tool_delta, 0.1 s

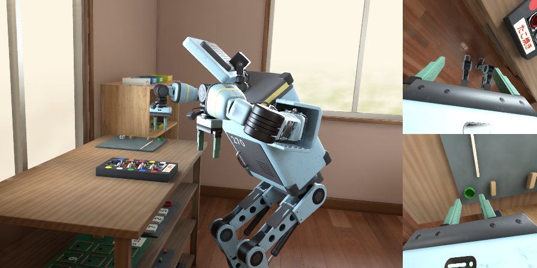R -209 378 2077, 0 100 1, -99 0 16, 41. L 38 321 1359, 0 100 -1, -45 1 89, 110. Base. Camera 453, 1 19 98, 100 -4 0

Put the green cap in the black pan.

R500499523500500500500 L500500500 B500500500
